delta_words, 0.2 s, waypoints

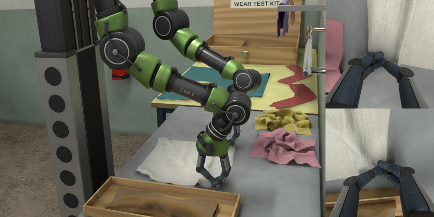R 119 590 1012, 4 100 -2, 95 -4 -32, 0, tips 0 -2 140, 12 3 143, -12 3 143. L 197 589 1265, 4 100 -1, -96 4 28, 0, tips 0 2 143, 12 0 145, -12 -1 146. Base. Camera 1405, -2 34 94, 100 5 0

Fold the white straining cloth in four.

R left 2 up 12 away 1 tipaway 0t500510495i500491496m500491496 L left 1 up 11 tipnear 1t500483490i500513493m500515492 B500500500
